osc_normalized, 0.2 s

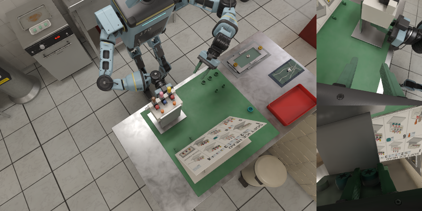R 616 -189 122, 100 -8 -1, 8 100 0, 31. L 586 15 221, 12 -65 -75, -98 -18 0, 45. Base. Camera 968 -447 1180, -34 16 -93, 55 83 -6

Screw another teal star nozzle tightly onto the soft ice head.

[-0.003, 0.003, 0.000, -0.002, 0.001, 0.167, 0.54, 0.000, 0.000, 0.000, 0.000, 0.000, 0.000, 0.19, 0.000, 0.000, 0.000]
